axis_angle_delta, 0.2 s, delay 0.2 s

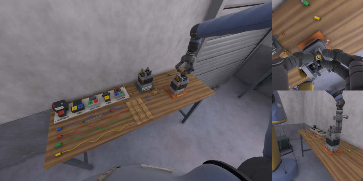R 865 -489 211, 0 0 -100, -29 -96 0, 17, tips 0 -21 159, 15 19 160, -15 19 160. Base. Head -4 47. Camera 137 -13 795, 67 -4 -74, -6 -100 0

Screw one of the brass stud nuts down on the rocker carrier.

position: 0.0 0.1 0.0; rotation: 0.12 0.11 0.99 0.5; gripper: 1.4; thumb: 0.0 0.4 0.0; index: 0.0 -0.3 0.0; middle: 0.0 -0.2 0.0
base: 0.0 0.0 0.0
head: 0.2 0.0
